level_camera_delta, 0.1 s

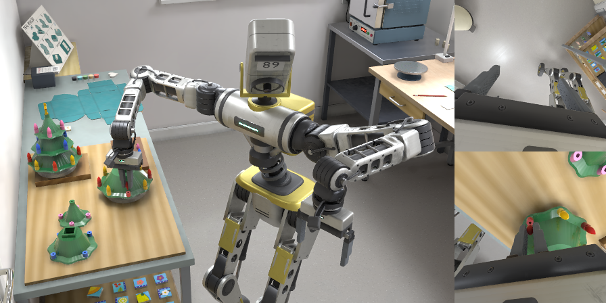R -341 1037 1522, 0 100 0, -99 0 17, 12. L 222 837 962, 0 100 0, -74 0 67, 110. Base. Camera 1942, 0 51 86, 100 0 0

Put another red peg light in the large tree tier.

R500510500500500500488 L500500500
